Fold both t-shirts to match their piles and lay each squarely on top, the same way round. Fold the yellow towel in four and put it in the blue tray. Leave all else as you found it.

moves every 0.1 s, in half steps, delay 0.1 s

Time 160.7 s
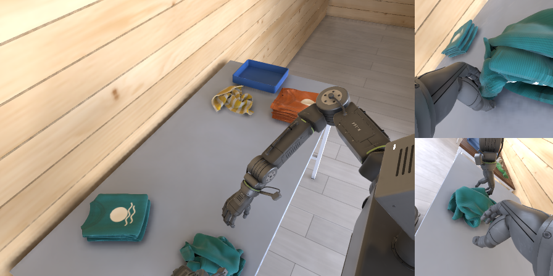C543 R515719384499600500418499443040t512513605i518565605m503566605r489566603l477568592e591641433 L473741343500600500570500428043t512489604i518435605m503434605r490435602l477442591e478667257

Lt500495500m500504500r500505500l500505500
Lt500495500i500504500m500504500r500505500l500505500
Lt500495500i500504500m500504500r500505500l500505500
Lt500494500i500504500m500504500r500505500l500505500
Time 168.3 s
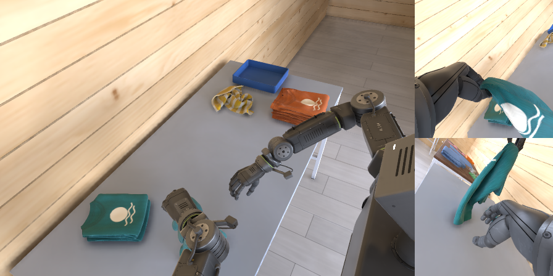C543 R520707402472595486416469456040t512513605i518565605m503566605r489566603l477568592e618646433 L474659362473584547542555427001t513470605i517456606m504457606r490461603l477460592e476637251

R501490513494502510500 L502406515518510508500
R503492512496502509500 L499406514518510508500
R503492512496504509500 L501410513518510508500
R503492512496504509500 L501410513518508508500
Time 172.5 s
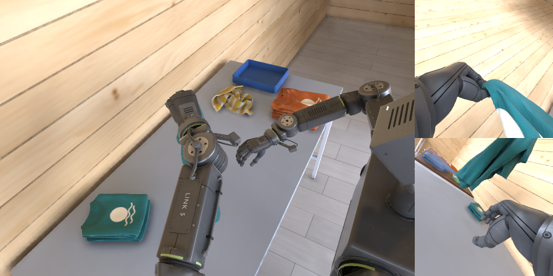C543 R527704436455587480421450464040t512513605i518565605m503566605r489566603l477568592e634651457 L482607399473557577519582446001t513469605i517455606m504457606r490461603l477460592e486623281

B515436500
B515436500
B514438500
R501498497 B514441499
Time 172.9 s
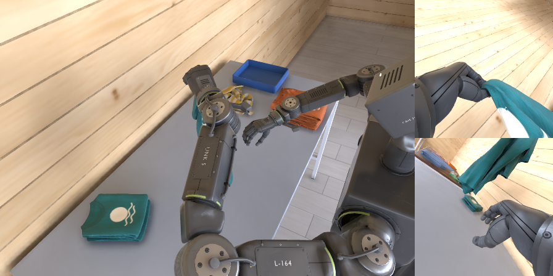C543 R535704463455587479421450464040t512513605i518565605m503566605r489566603l477568592e642651484 L490607425473557577519582446001t513469605i517455606m504457606r490461603l477460592e495623307

B512447499
B511453500
B509460500
B508468500
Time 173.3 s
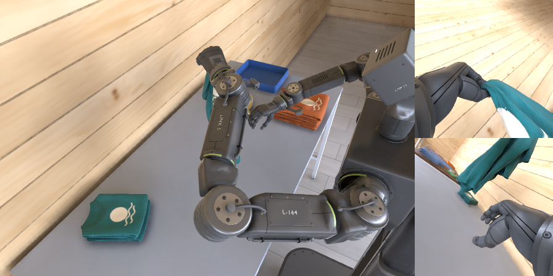C543 R543704486454587479421450464040t512513605i518565605m503566605r489566603l477568592e649651506 L497607449473557577519582446001t513469605i517455606m504457606r490461603l477460592e502623330

B505478500
B503488500
hold
hold
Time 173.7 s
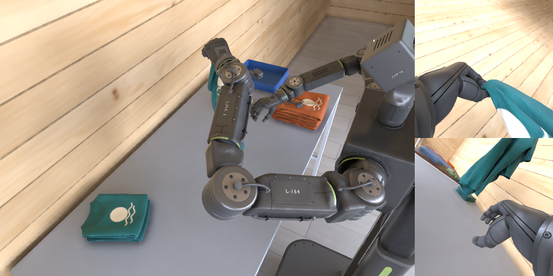C543 R546704496454587479421450464040t512513605i518565605m503566605r489566603l477568592e652651516 L501607459473557577519582446001t513469605i517455606m504457606r490461603l477460592e505623339

hold
hold
hold
hold
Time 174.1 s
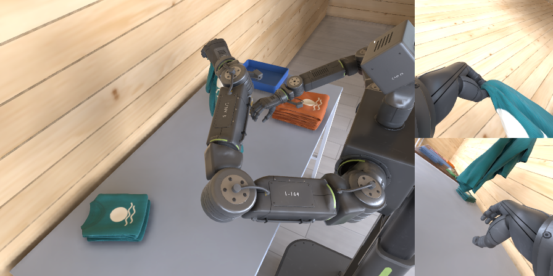C543 R545704495455587480421450464040t512513605i518565605m503566605r489566603l477568592e652651516 L500606457473557577519582446001t513469605i517455606m504457606r490461603l477460592e505622340

hold
hold
hold
hold
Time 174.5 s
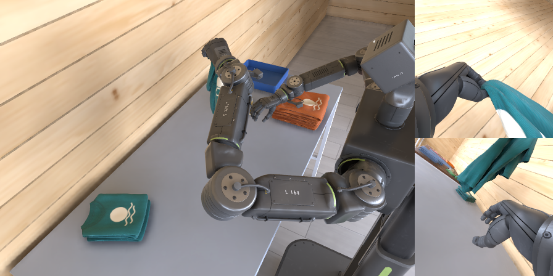C543 R546704496455587479421450464040t512513605i518565605m503566605r489566603l477568592e652651516 L500607458473557577519582446001t513469605i517455606m504457606r490461603l477460592e505622340

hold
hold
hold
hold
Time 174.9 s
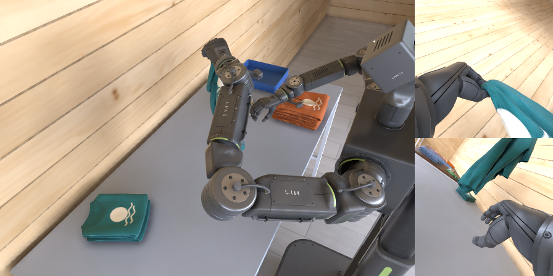C543 R546704496455587479421450464040t512513605i518565605m503566605r489566603l477568592e652651516 L500607458473557577519582446001t513469605i517455606m504457606r490461603l477460592e505622340

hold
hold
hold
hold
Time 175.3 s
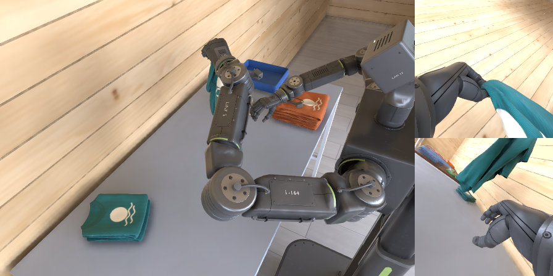C543 R546704496455587479421450464040t512513605i518565605m503566605r489566603l477568592e652651516 L500607458473557577519582446001t513469605i517455606m504457606r490461603l477460592e505622340

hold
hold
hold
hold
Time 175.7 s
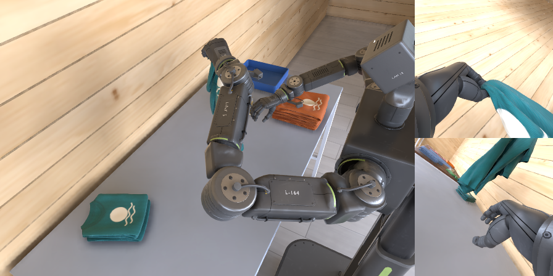C543 R546704496455587479421450464040t512513605i518565605m503566605r489566603l477568592e652651516 L500607458473557577519582446001t513469605i517455606m504457606r490461603l477460592e505622340

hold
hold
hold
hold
